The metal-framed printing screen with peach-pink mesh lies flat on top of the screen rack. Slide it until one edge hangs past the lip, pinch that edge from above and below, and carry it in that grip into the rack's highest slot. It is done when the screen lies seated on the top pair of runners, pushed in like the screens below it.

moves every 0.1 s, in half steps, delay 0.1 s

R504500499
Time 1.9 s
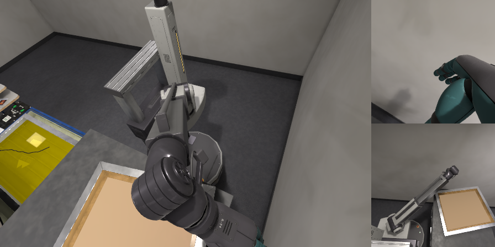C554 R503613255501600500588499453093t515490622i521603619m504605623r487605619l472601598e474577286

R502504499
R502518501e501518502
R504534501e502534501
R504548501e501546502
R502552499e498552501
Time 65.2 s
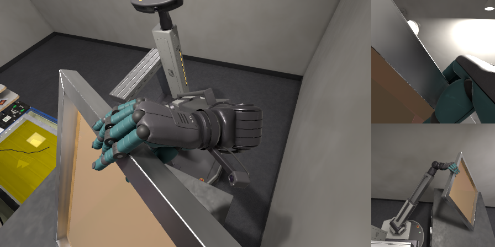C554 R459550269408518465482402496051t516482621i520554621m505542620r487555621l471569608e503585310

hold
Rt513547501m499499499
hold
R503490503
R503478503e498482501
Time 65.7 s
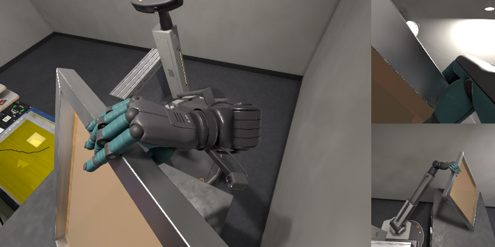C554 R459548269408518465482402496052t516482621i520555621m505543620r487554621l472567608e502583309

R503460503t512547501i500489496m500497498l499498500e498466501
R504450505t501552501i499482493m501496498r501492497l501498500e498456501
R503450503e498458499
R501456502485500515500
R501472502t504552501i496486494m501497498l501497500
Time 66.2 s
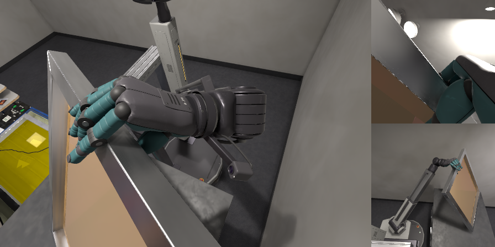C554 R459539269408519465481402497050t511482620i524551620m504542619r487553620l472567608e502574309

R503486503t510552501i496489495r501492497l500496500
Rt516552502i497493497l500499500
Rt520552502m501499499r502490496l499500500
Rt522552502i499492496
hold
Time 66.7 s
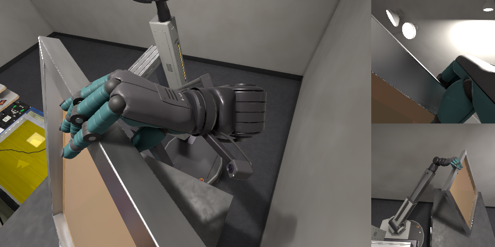C554 R458537269408517464482402498050t506482619i521551620m505542619r487555621l472569608e502573309

R507492509t520553501i498485493m499495497r501491496l501501500
R515492515
R524492524i498485494m499493496r500494498l501501500
R534492532m500495497r500498499l500502500
R543492540
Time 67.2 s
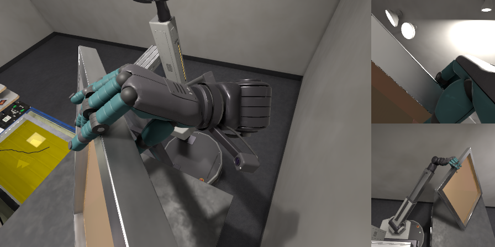C554 R462537272408517464482402498053t516481620i520554621m505543620r488550619l473570608e504573311

R549494546491502513500t505553500i502482492l500503500
R555496555493504510500t498548499i502486493m503488492r500497499
R562498563494504508500t494541499i502488495m504483490r500497499
R564508563506504492500t496530486i500497498m500502500
R566510564t498521489i500498499m499507503
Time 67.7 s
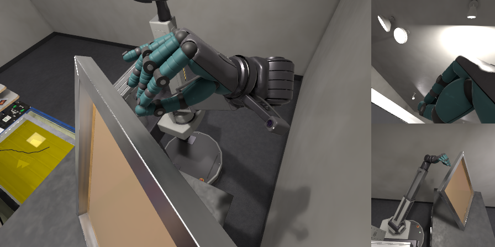C554 R476536286407513465486401501000t520529622i520538614m506535615r488548618l472573608e515574321

R557506552t496486501i501513506m498515508r500504501l500502500
R528504525500502500500t497502502m499511506l500498500
Rt498505502l500497500
R501502496t499509500l500496500
R504500499500500500500t500508500l500496500
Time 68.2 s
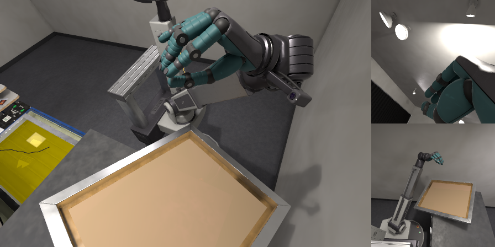C554 R484537295407517466482402499003t515532622i521551620m504551623r488552619l472571608e524573331

Rt500507500l500495500
Rt500506500l501495500
R501500498t500506500l501495500
Rt501509497i500496499m500498499l500493500
Rt502517492i499491497m500495498
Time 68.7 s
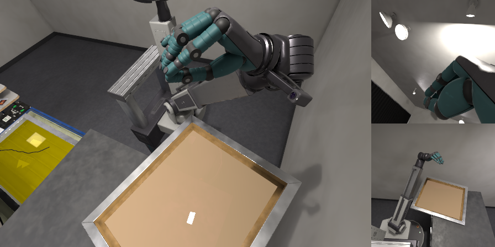C554 R484537295407517466482402499000t515541622i521552620m504551623r488552619l473564608e525573331

R512506507t501502499i500504501m500509501r498513503l497506500
R524512520499498502500t499469506i501534503m498543503r498543502l494532495
R540522536495498506500t500437496i502559493m499567492r498563491l498551482
R554532549493498506500t498438491i500557487m501557487r501554485l499544480
R562542557494498508500t498460487l503522486
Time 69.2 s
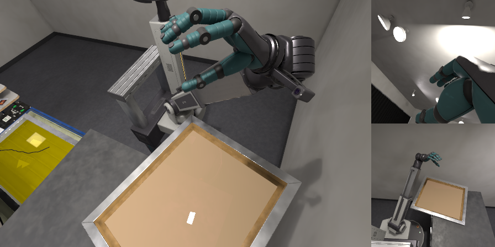C554 R490540301407514465485401501084t515500625i522596621m502603622r485604618l468601599e528577335

R565546560492498509500t499483491i499515491m501511493r502511494l503509492
R565550560492500509500t502494495l502504496
R565554560492500509500i500503498
R563560559492498509500t504498498
R560564558490498509500
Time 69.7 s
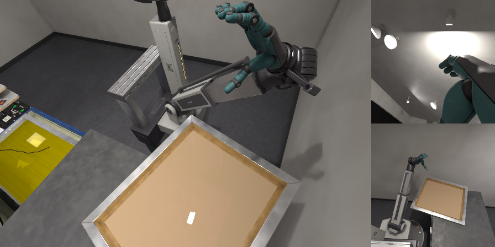C554 R507553318407504462492401508093t512477615i521621608m504622612r488623608l471617586e539593350

R559566554490498509500
R556572550492498509500
R553576547492498509500t500500499
R548580544490498509500
R545584541490498509500
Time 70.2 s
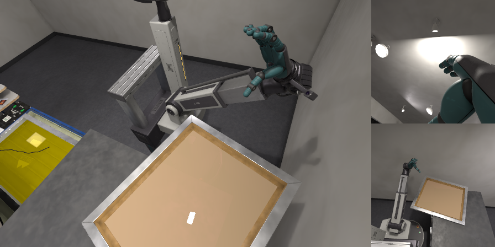C554 R521572333409492460501401516093t515472612i521621608m504622611r488623608l470617586e548614362

R542588538490498509500
R539592533490498509500
R535594527491498511500
R528598523491498511500
R524600518492498509500
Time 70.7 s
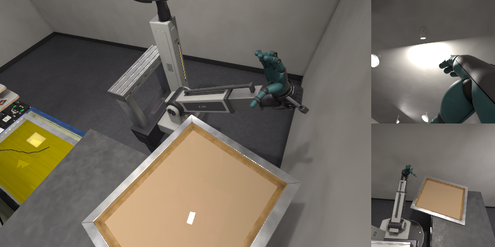C554 R531595343411479459510404526093t515472612i521621608m504622611r488623608l470617586e552640370

R518602513492498509500
R515602510492498509500
R510602505491498507500
R506602500491498507500
R501598498491498507500
